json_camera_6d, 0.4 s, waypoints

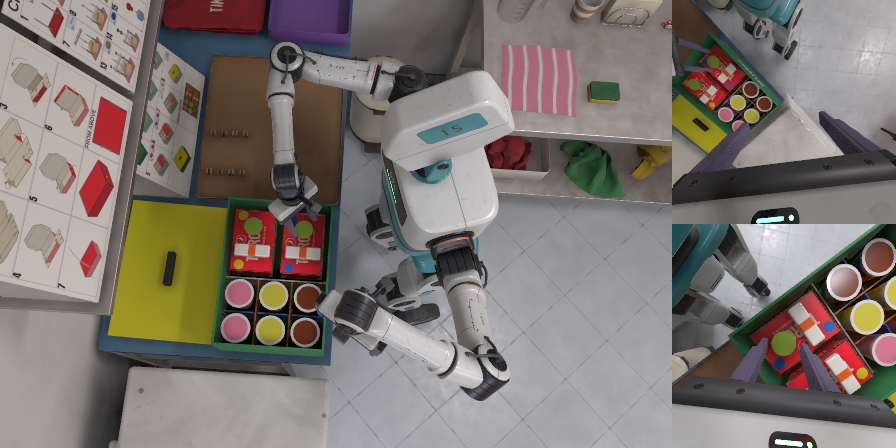R -92 1 1726, 11 44 89, -75 63 -22, 60. L 26 226 1334, -3 29 96, 79 59 -16, 128. Base. Camera 1836, 3 -29 -96
{"right": {"position": [-0.092, 0.001, 1.726], "rotation": [0.656, 0.644, -0.394, -0.747, 0.629, -0.215], "gripper": 0.060}, "left": {"position": [0.026, 0.226, 1.334], "rotation": [0.610, -0.753, 0.248, 0.792, 0.590, -0.156], "gripper": 0.128}, "base": [0.000, 0.000, 0.000]}

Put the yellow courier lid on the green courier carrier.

{"right": {"position": [-0.092, -0.005, 1.708], "rotation": [0.656, 0.645, -0.392, -0.747, 0.629, -0.214], "gripper": 0.060}, "left": {"position": [0.026, 0.227, 1.334], "rotation": [0.610, -0.753, 0.248, 0.792, 0.590, -0.156], "gripper": 0.128}, "base": [0.000, 0.000, 0.000]}
